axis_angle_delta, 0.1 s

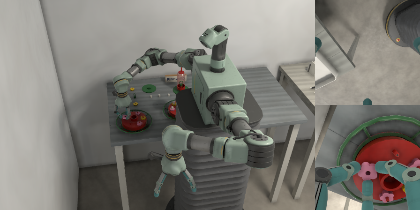R 454 -322 72, -1 0 -100, -100 -3 1, 27, tips 0 -21 147, 19 11 147, -19 11 147. L 304 422 317, 0 0 -100, 0 -100 0, 142, tips 0 82 147, 71 -41 147, -71 -41 147. Base. Camera 474 1263 1352, -11 -79 -61, -99 15 -2

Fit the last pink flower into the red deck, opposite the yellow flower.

right position: -0.1 0.0 -1.0; rotation: 0.25 -0.96 0.11 0.1; gripper: 1.2; thumb: 0.0 0.4 -0.1; index: -0.4 -0.3 -0.2; middle: 0.3 -0.2 -0.1
left position: -0.1 0.0 0.0
base: 0.0 0.0 0.0
